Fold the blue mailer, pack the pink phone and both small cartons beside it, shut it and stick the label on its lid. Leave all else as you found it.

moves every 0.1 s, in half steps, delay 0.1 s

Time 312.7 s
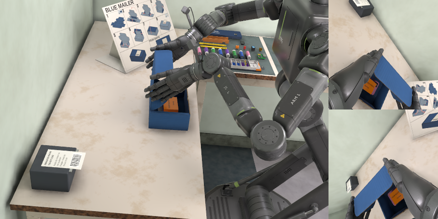C533 R518665593464530412431555547029t556604574i527643597m504654602r482646596l460624584e587650692 L518665571461530587567445549030t556396575i526356597m504347602r482354596l460376584e591663478

Rl500497504 Ll500502502
R500502496t500499500r500498502 Ll501504503
Rt499500500l500497503 Lt500500501l500501500
Rt503499500l499498502
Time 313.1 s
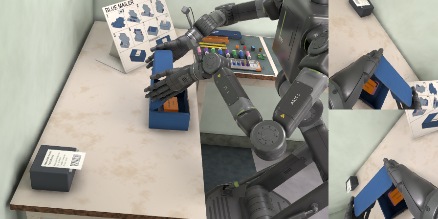C533 R518665593464530412431555547029t555604574i527643597m504654602r482645597l460623585e587650692 L518665571461530587567445549030t555396574i526356597m504347602r482354597l460378586e591663478

Rt504499500r500498503 Ll500499500
Rl500498502 Lr500502501
Rt499501500 Lt501500500l500501501
Lr500501500l500503503
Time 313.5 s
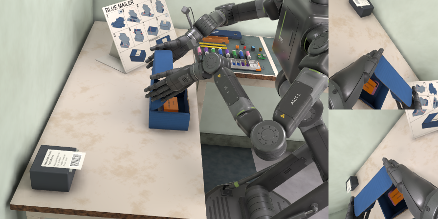C533 R518665593464531412431555547030t558603574i527643597m504654602r482646597l460623585e587650692 L518665571461530587567445549030t556396574i526356597m504347602r482354597l460376584e591663478

R502504496498498502500r500498502l500498502 L502504504t501501500r500502501
R511508495497498510500 L510508503501502510500r500503502l500502501
R519514494498498520500t500500501r501498502 L520514502500502520500t499500500r500501500
R529522493497498528500r501497503e549556497 L530522503501500528500r500499499
